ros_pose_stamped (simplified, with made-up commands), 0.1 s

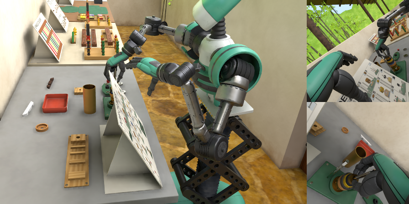R 476 -113 978, -1 -1 -100, 100 6 -1, 14, tips 15 34 122, 23 63 124, 6 63 124, -10 41 60, -21 40 56. L 408 207 1118, 31 -52 -80, -41 68 -60, 96, tips 15 12 123, 21 -106 124, 4 -106 125, -13 -107 122, -28 -104 102. Base. Camera 584 1170 1536, -20 -86 -46, -98 19 7
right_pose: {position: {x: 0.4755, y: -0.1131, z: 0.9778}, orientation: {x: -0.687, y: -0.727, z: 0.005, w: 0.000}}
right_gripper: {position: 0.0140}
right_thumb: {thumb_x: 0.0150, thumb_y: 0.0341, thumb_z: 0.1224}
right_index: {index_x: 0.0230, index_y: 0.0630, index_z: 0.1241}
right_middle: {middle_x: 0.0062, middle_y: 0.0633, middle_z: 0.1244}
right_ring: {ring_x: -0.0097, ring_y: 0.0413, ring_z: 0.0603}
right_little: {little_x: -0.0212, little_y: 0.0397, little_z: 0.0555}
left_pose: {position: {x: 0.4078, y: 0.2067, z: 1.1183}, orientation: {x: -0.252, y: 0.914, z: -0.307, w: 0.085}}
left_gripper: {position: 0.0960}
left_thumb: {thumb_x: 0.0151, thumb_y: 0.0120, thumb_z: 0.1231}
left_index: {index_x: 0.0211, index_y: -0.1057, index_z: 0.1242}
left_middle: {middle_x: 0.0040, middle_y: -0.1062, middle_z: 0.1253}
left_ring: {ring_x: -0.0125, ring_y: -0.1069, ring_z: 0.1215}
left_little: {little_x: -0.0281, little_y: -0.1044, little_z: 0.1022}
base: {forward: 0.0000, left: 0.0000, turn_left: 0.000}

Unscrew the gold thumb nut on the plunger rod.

right_pose: {position: {x: 0.4756, y: -0.1140, z: 0.9685}, orientation: {x: -0.511, y: -0.860, z: -0.002, w: 0.006}}
right_gripper: {position: 0.0000}
right_thumb: {thumb_x: 0.0159, thumb_y: 0.0361, thumb_z: 0.1220}
right_index: {index_x: 0.0230, index_y: 0.0630, index_z: 0.1242}
right_middle: {middle_x: 0.0062, middle_y: 0.0607, middle_z: 0.1234}
right_ring: {ring_x: -0.0098, ring_y: 0.0418, ring_z: 0.0577}
right_little: {little_x: -0.0207, little_y: 0.0402, little_z: 0.0535}
left_pose: {position: {x: 0.4100, y: 0.2060, z: 1.1178}, orientation: {x: -0.252, y: 0.914, z: -0.306, w: 0.084}}
base: {forward: 0.0001, left: 0.0000, turn_left: 0.000}
